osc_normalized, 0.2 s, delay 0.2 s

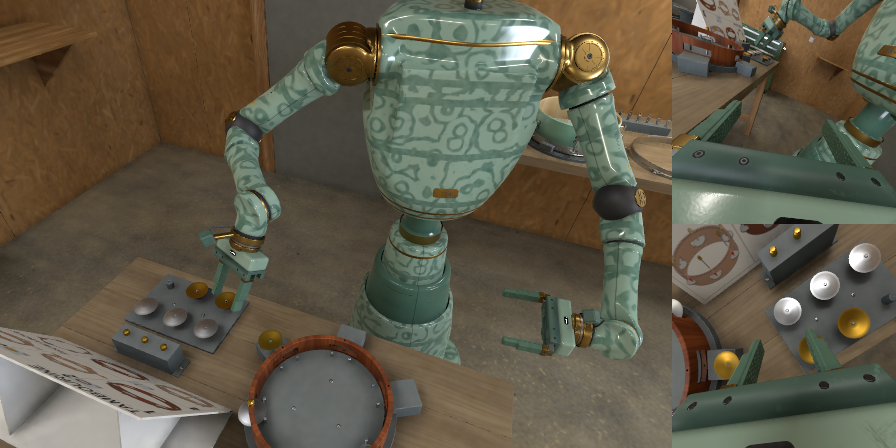R 374 -481 912, 37 -32 -87, -68 -74 -1, 58. L 383 120 885, -28 -96 -7, -95 26 15, 110. Base. Camera 953 -275 1590, -77 2 -63, -1 100 4

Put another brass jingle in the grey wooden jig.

[-0.144, -0.199, -0.046, -0.001, 0.002, 0.058, -0.05, 0.000, 0.000, 0.000, 0.000, 0.000, 0.000, -1.00, 0.000, 0.000, 0.000]
